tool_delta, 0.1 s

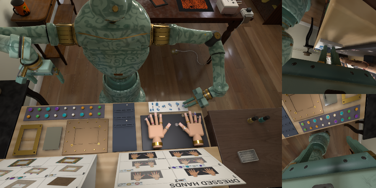R -389 637 398, 0 100 0, -100 0 -5, 110. L 318 876 402, -78 58 -22, 27 0 -96, 14. Base. Camera 1682, 5 88 47, 100 -5 0

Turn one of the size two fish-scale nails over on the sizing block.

R500500500 L500500500500500500506 B500500500
